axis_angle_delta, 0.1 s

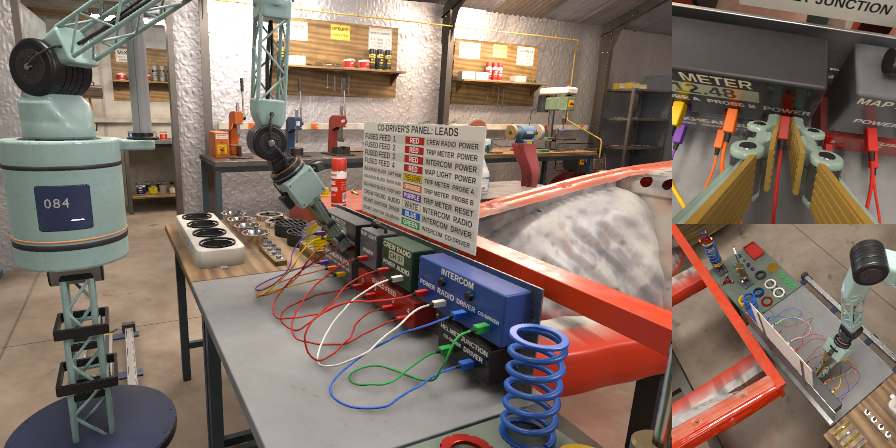R 397 666 147, 1 60 -80, 100 -1 0, 11. Camera 1513 124 483, -88 42 -23, 42 91 1

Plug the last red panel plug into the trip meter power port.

position: 0.0 0.3 0.0; rotation: 1.00 0.03 0.02 1.1; gripper: 2.1
